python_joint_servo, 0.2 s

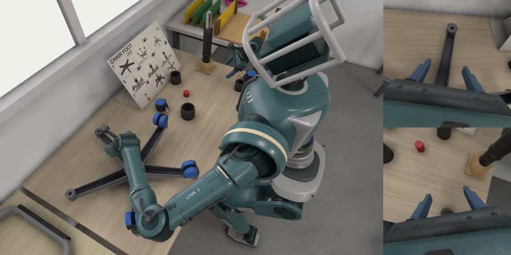R joints -9 22 37 137 43 -106 143, 340 -394 137, 53 4 -85, 45 -86 24, 77. L joints 57 57 -67 102 -129 51 34, 575 258 117, 63 -19 -76, -27 -96 1, 76. Torso joints 231. Base. Camera 39 607 955, 28 -54 -79, -89 -46 0
right.servo_j([-0.162, 0.382, 0.652, 2.393, 0.743, -1.853, 2.504])
right.gripper.move(0.077)
left.servo_j([0.993, 1.002, -1.176, 1.777, -2.245, 0.896, 0.585])
left.gripper.move(0.076)
torso.move(0.231)
base.move(0.000, 0.000, 0.000)

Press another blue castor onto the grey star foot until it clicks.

right.servo_j([-0.318, 0.414, 0.832, 2.377, 0.889, -1.831, 2.578])
